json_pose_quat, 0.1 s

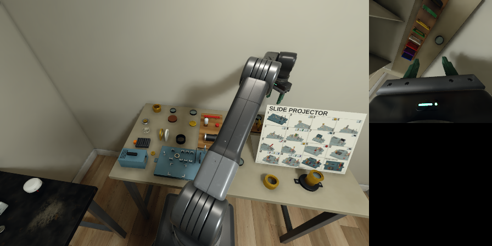R 745 -350 191, 7 -11 -99, 79 62 -1, 59. Base. Camera -86 12 751, 70 12 -70, 17 -99 0
{"arm": {"position": [0.745, -0.350, 0.191], "rotation": [0.058, 0.435, 0.898, -0.035], "gripper": 0.059}, "base": [0.000, 0.000, 0.000]}

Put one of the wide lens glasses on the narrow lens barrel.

{"arm": {"position": [0.766, -0.337, 0.145], "rotation": [0.069, 0.384, 0.920, -0.029]}}
